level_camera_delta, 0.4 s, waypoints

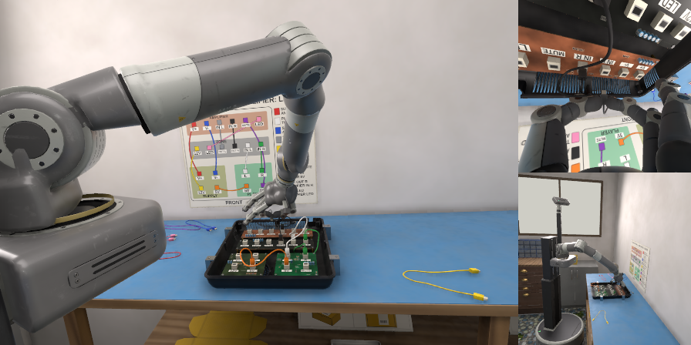R 17 359 992, -27 82 50, -96 -21 -17, 4, tips 0 -16 158, 30 94 177, 0 12 161, -30 95 177. Base. Camera 437, -2 19 98, 100 8 0

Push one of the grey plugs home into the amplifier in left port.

R496518498500500500496t500505497i500499500m500492496r500499500 B500500500
